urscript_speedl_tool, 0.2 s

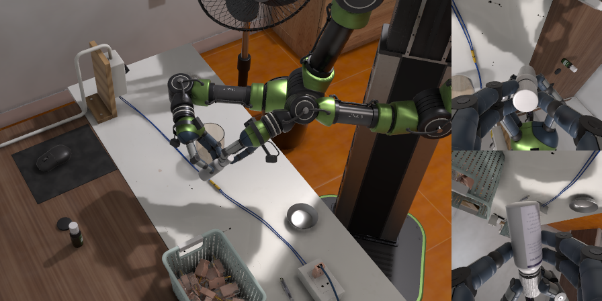R 11 1369 1095, 58 50 -64, 51 39 77, 26, tips 0 -21 144, 12 22 146, -12 22 146. L 47 1328 1092, -60 80 0, -63 -48 -62, 17, tips 0 18 144, 12 -17 147, -12 -15 146. Camera 1593, 2 77 64, 100 -3 0

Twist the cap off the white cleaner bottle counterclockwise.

speedl(in_tool([0.000, 0.000, 0.000, 0.00, 0.00, 0.00]), a=5) # right
rq_move(233) # right
set_thumb([0.000, 0.000, 0.000]) # right
set_index([0.000, 0.000, 0.000]) # right
set_middle([0.000, 0.000, 0.000]) # right
speedl(in_tool([-0.001, 0.002, -0.001, 0.00, -0.01, -0.19]), a=5) # left
rq_move(250) # left
set_thumb([0.000, 0.000, 0.000]) # left
set_index([0.000, 0.000, 0.000]) # left
set_middle([0.000, 0.000, 0.000]) # left
